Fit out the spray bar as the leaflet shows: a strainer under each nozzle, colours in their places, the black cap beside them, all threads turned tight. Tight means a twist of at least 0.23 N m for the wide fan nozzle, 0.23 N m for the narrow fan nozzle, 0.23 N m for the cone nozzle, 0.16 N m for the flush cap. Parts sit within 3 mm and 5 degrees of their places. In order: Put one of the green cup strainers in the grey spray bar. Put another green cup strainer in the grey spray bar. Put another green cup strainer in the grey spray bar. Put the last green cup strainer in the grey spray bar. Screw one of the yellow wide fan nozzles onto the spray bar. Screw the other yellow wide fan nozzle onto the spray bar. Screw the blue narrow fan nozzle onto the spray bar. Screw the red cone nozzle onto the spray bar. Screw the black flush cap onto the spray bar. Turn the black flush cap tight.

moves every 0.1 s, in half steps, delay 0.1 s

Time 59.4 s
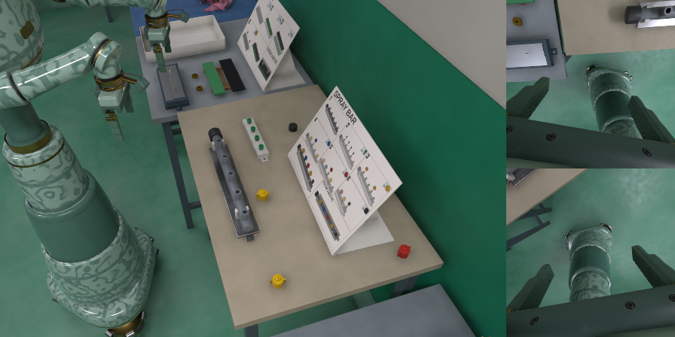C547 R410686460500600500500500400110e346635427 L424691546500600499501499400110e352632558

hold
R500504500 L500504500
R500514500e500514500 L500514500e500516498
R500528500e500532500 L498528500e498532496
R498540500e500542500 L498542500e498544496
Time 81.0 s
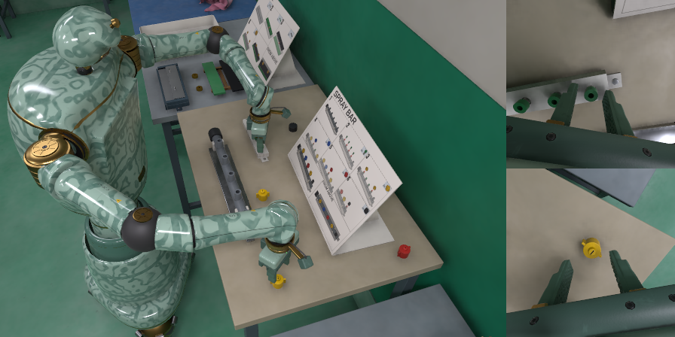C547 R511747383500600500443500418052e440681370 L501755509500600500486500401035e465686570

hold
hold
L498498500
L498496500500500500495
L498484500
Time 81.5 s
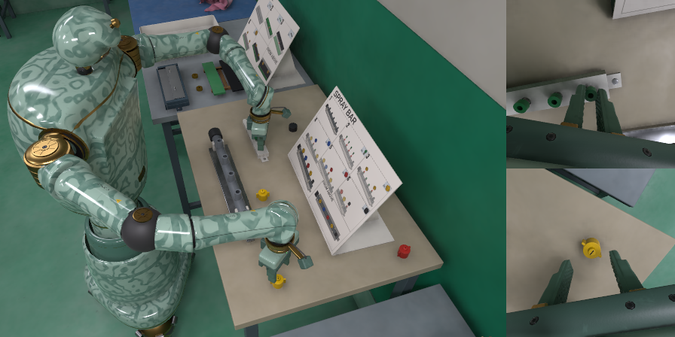C547 R511747383500600500443500418052e440681370 L501755509500600500486500401016e465685570

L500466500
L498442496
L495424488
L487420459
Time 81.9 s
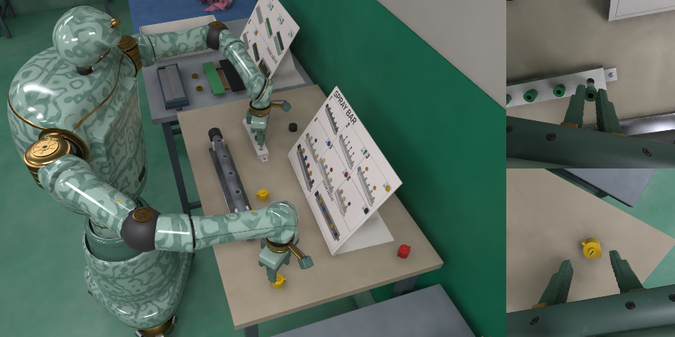C547 R511747383500600500443500418052e440681370 L501744508500600500486500401016e465679570

L478430428
L471450407
L466468397
L464480393
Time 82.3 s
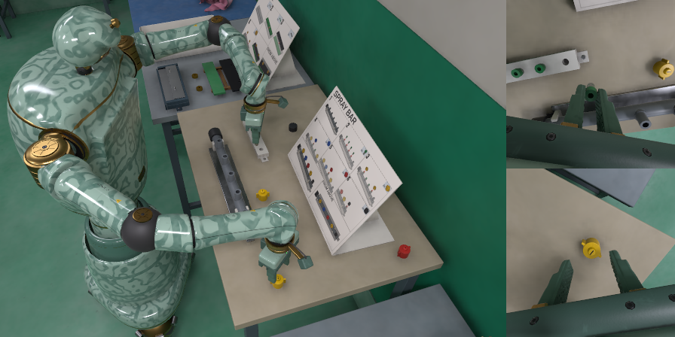C547 R511747383500600500443500418052e440681370 L495732489499600501486501401016e469671556

L467488391
L467494391
L467498391498500498500
L464498393
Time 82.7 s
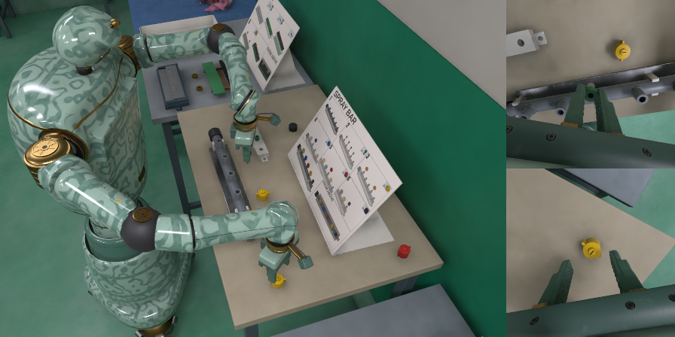C547 R511747383500600500443500418052e440681370 L489731466499600501486501401016e471669536

L466498397
L472500418
L481500440
L490500471
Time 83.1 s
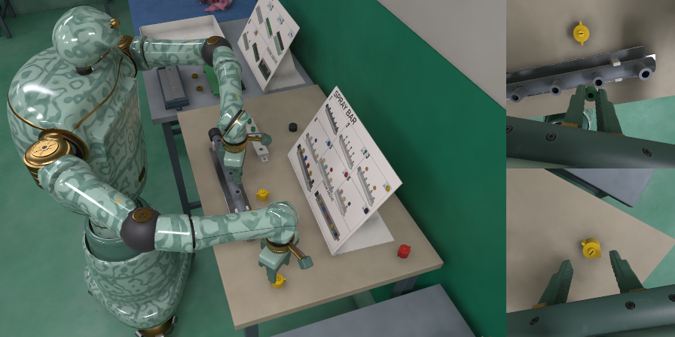C547 R511747383500600500443500418052e440681370 L483731448500600501486501401016e469669519

hold
hold
hold
hold
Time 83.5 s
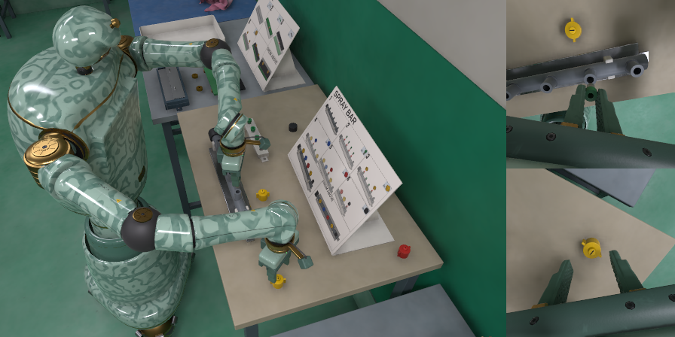C547 R511747383500600500443500417052e440681370 L483731447500600500486500401016e469669518

L500508502
L502520502
L502528502
L500532502
L498534500
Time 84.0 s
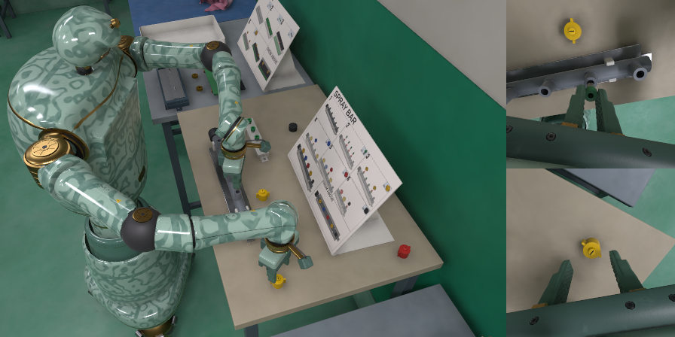C547 R511747383500600500443500418052e440681370 L483736447500600500486500401016e470672518

L498530500
L500524500
L500514500
L500506500
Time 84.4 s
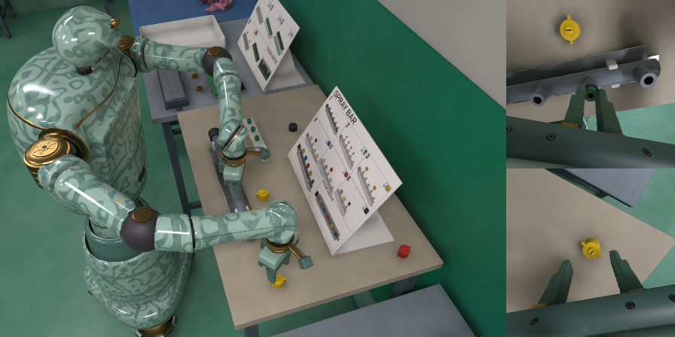C547 R511747383500600500443500418052e440681370 L483742447500600500486500401016e470676517

hold
hold
L500500502500500500520
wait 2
L500500500
hold
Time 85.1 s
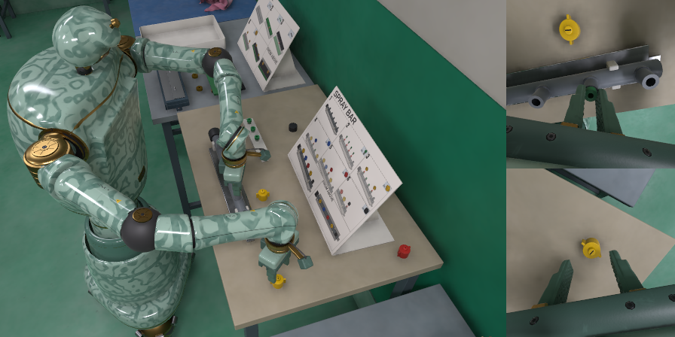C547 R511747383500600500443500418052e440681370 L483742447500600500486500401016e470676518

hold
hold
hold
L498496502
L500482504
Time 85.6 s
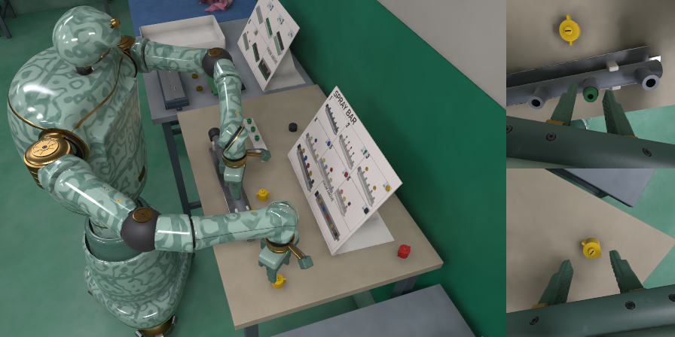C547 R511747383500600500443500417052e440681370 L483742447500600500486500401036e470676518

L503466514
L509462543
L514466575
L520476596e511488595
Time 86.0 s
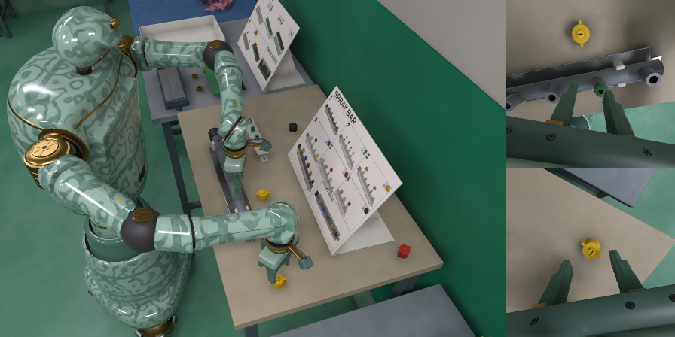C547 R511747383500600500443500418052e440681370 L485735456500600500486500401036e471671527

L522486602e506498597
L520496602
L520500604
L520500604
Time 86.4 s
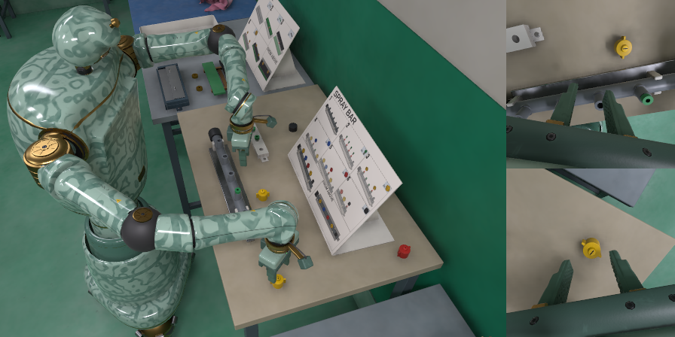C547 R511747383500600500443500418052e440681370 L489734477500600500486500401036e471671548

L520502604
L520504604
L522510604
L522516602
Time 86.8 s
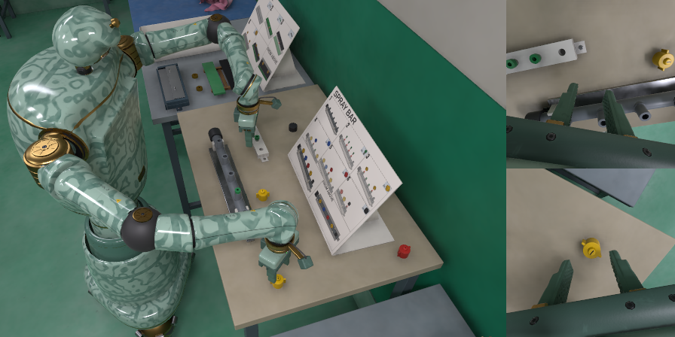C547 R511747383500600500443500418052e440681370 L494735499500600500486500401036e466672566

L518526598
L517540588
L514554573
L508552547
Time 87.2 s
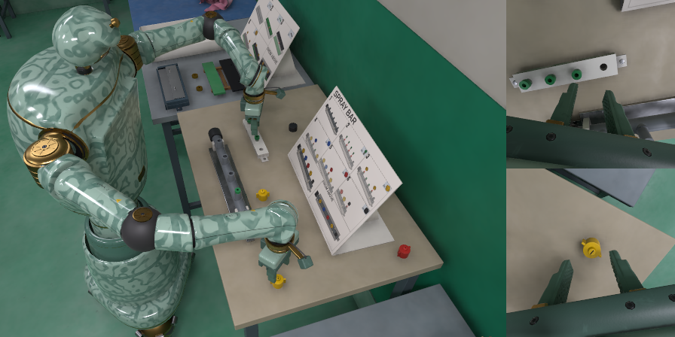C547 R511747383500600500443500418052e440681370 L497743518500600500486500401036e460678579

L504544522
L502524506
hold
L498498500
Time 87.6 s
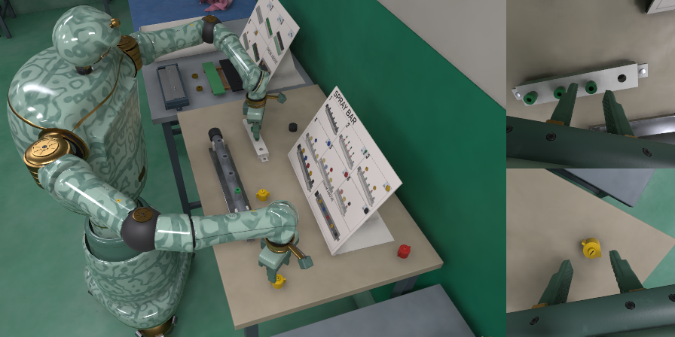C547 R511747383500600500443500418052e440681370 L498749521500600500487500401036e459681581

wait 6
L498498500
hold
hold
hold
L498514500
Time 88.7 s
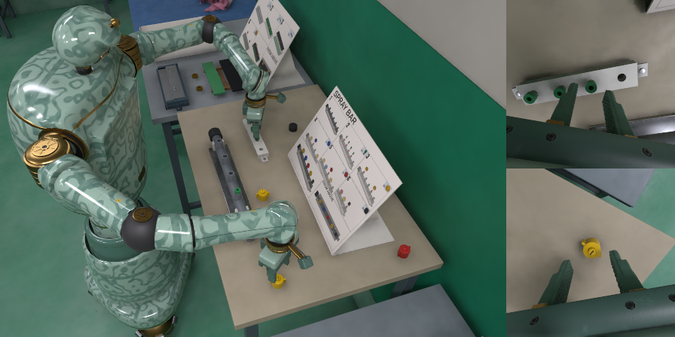C547 R511747383500600500443500417052e440681370 L498749521500600500486500401036e459681581

L496526498
L496528498
L498522500
L500512502
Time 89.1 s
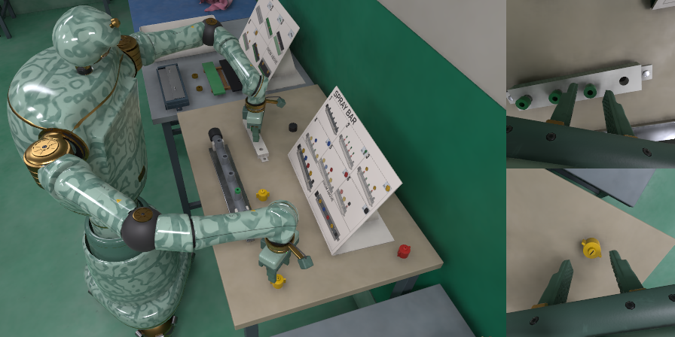C547 R511747383500600500443500417052e440681370 L498754520500600500487500401036e459684580

hold
hold
L498498500500500500477
hold
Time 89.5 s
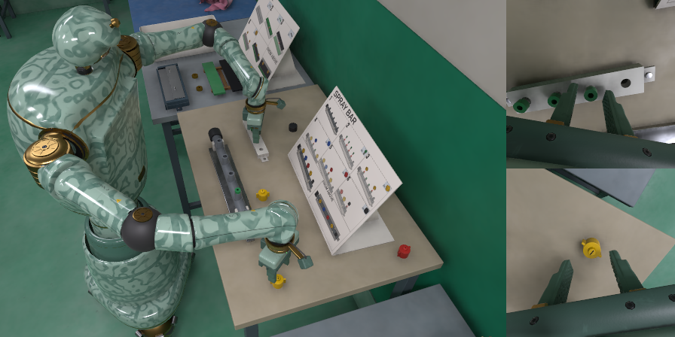C547 R511747383500600500443500418052e440681370 L498755521500600500486500401027e459684580

hold
hold
L500498500
L500486500500500500495
L500470500
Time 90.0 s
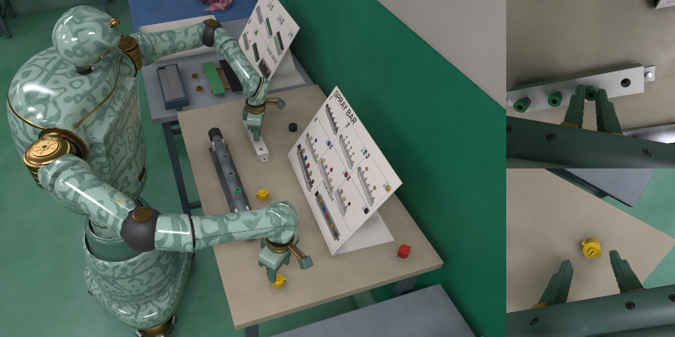C547 R511747383500600500443500418052e440681370 L498754520500600500486500401016e459684580

L498448498
L495430492
L486424469
L477428442
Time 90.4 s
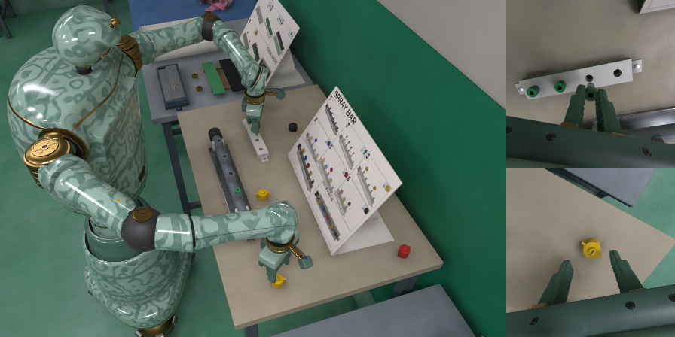C547 R511747383500600500443500418052e440681370 L497741518500600500486500401016e459677580

L470446421
L465464409
L461478405
L460484402
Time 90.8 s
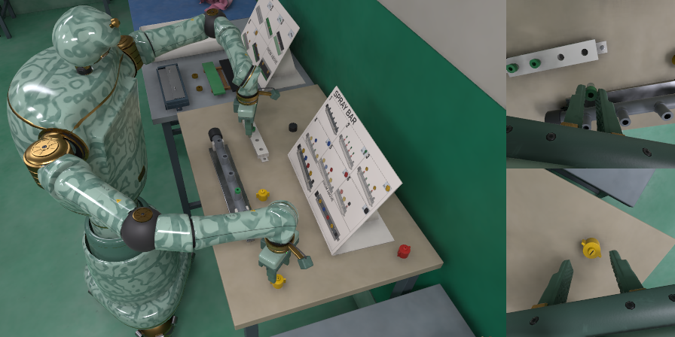C547 R511747383500600500443500418052e440681370 L490732499500600501486501401016e466670567

L460490401
L462494399
L462498403
L463498407
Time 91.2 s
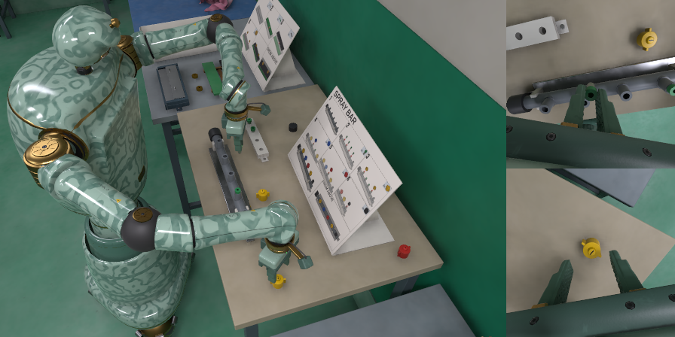C547 R511747383500600500443500418052e440681370 L482731478500600501486501401016e470667549

L470498425e507506434
L480500448e503508456
L490500475
L496498494
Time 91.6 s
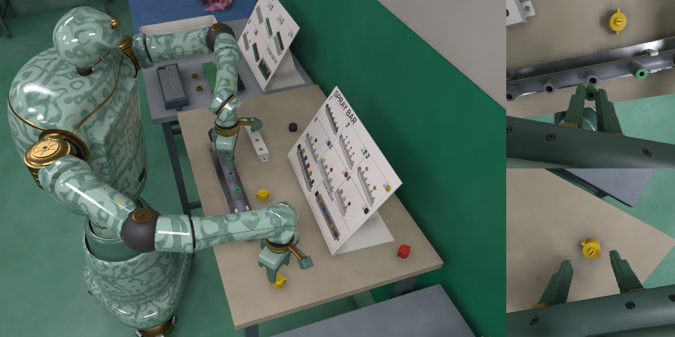C547 R511747383500600500444500417052e440681370 L477731466500600501486501401016e471667538

hold
hold
hold
hold
L498508500
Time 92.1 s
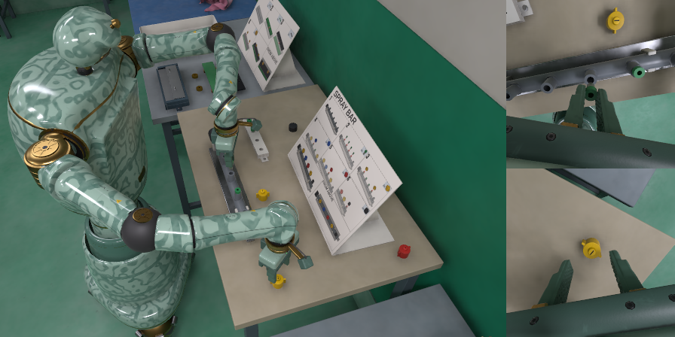C547 R511747383500600500443500418052e440681370 L477731466500600500486500401016e471667538

L498520500
L498528500
L498532502
L498532502
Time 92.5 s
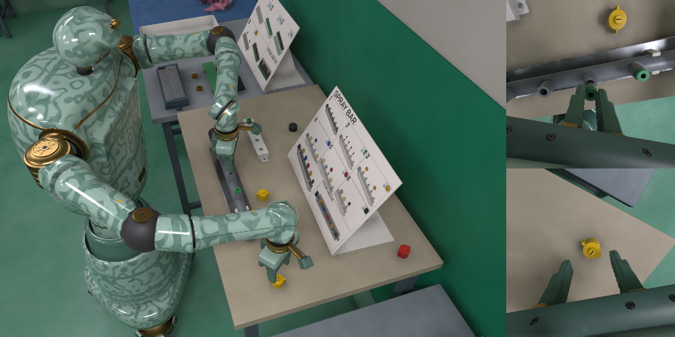C547 R511747383500600500443500417052e440681370 L477736466500600501486500401016e472671538

L498530500
L498522500
L500514500
L498508500
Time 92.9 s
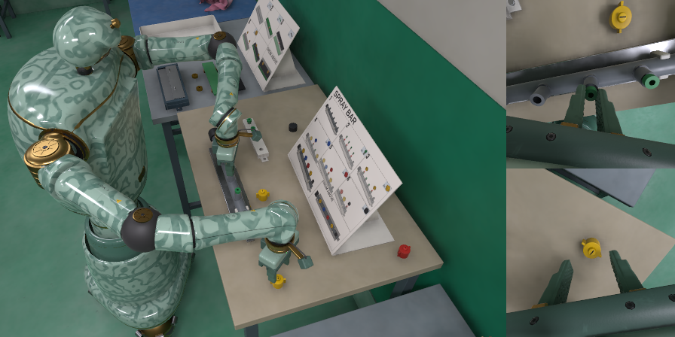C547 R511747383500600500443500417052e440681370 L477741466500600500486500401016e472674537

L498502500
hold
hold
L500500500500500500520
hold
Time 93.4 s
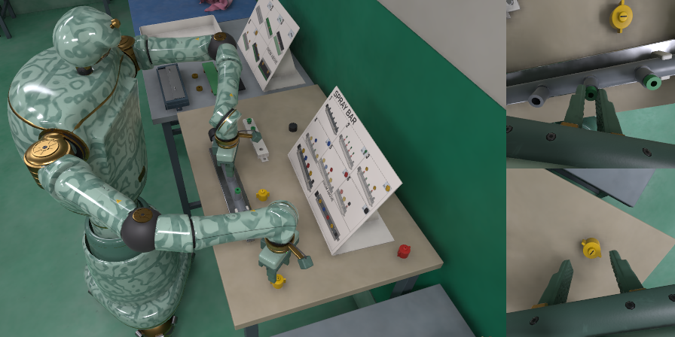C547 R511747383500600500443500418052e440681370 L477742466500600500486500401025e472674537

hold
hold
L498488504
L499472508
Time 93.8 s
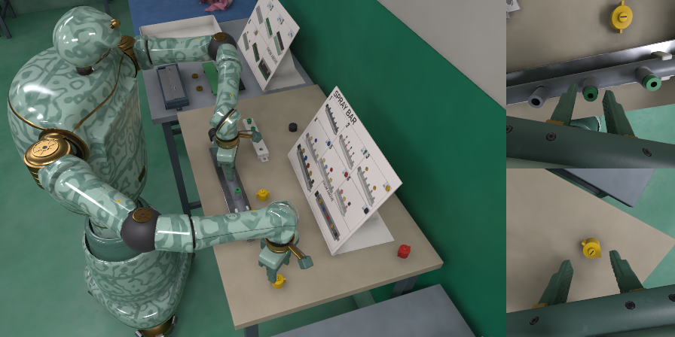C547 R511747383500600500443500418052e440681370 L477741466500600500486500401036e472674538

L508468531
L517478566
L523488592
L526494602
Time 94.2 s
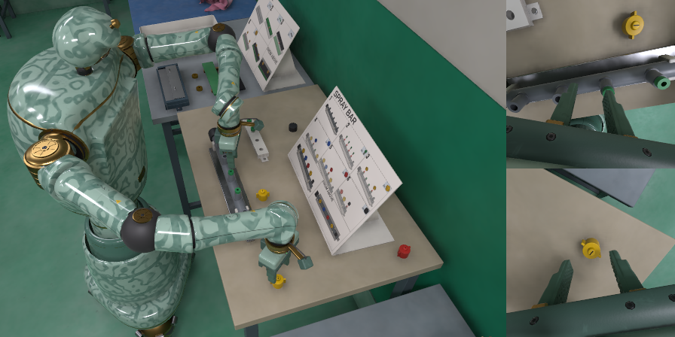C547 R511747383500600500443500417052e440681370 L480736478500600500486500401036e471670550

L528498605
L528500605
L526502604
L526502606
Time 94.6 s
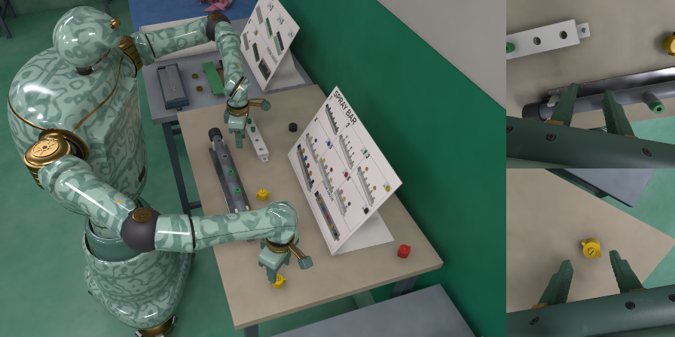C547 R511747383500600500443500418052e440681370 L486736501500600500486500401036e465672570

L526506604
L526512602
L524524598
L523538592
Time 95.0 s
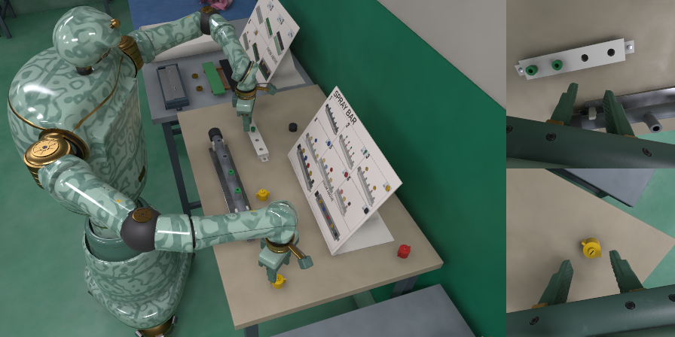C547 R511747383500600500443500418052e440681370 L491739522500600500486500401036e456675585

L518546572
L511546541
L505534516
hold
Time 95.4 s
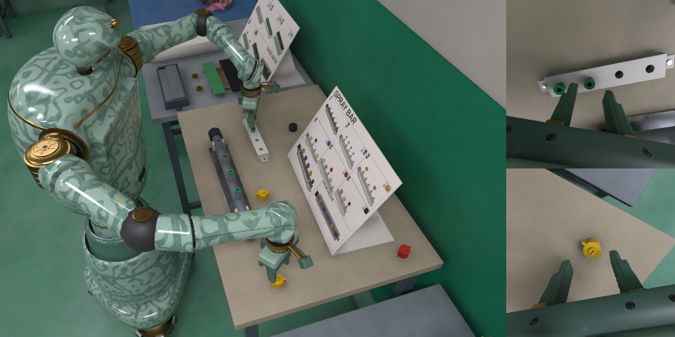C547 R511747383500600500443500418052e440681370 L494748533500600500486500401036e452680590

hold
hold
hold
L498500500
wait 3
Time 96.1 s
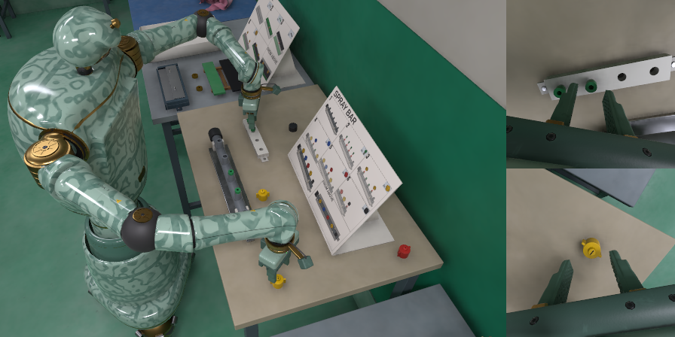C547 R511747383500600500443500418052e440681370 L494749533500600500486500401036e451680590

L498512500
L498526500
L500530500
L500522500
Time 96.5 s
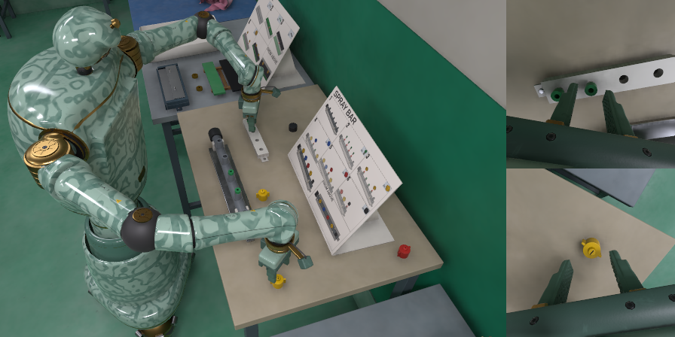C547 R511747383500600500443500417052e440681370 L494753533500600500486500401036e452682589

L498512500
hold
hold
L500500500500500500477
